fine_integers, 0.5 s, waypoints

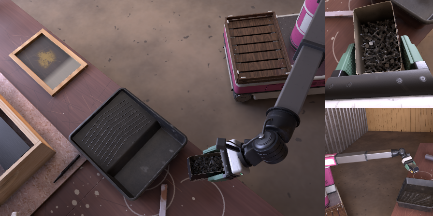R 688 933 110, 82 6 -57, 7 -100 0, 72. Camera 751 1163 953, 8 -46 -88, -99 4 -11
68779,93306,10981,-27516,-904,-14443,7194

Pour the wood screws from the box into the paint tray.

75296,92793,12024,-29056,4236,-14168,6597
